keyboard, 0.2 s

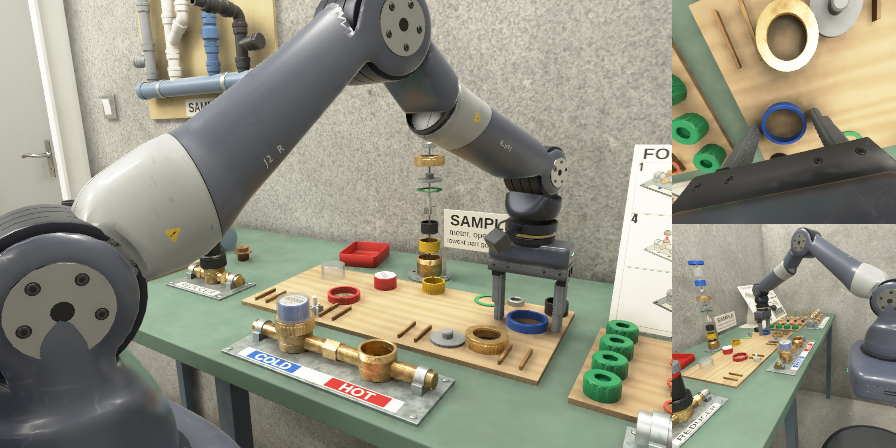R 278 317 681, 0 100 0, -81 0 59, 73. Base. Camera 340, -1 23 97, 100 4 0

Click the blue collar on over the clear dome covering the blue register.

> x23
